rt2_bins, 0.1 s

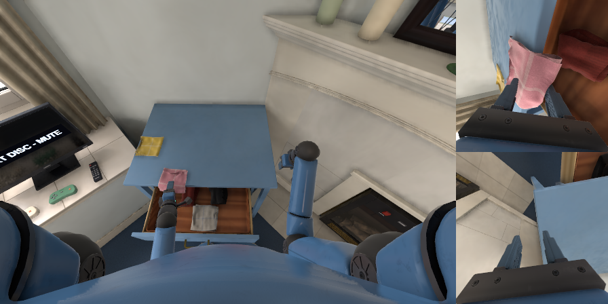R 489 -276 287, 27 0 -96, 0 100 0, 44. L 424 287 168, 83 21 -52, -53 0 -85, 55. Base. Head 0 56. Camera 101 0 987, 56 0 -83, 0 -100 0

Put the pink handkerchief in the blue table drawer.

0 128 128 128 128 128 128 136 127 129 129 128 128 128 134 128 128 128 128 128
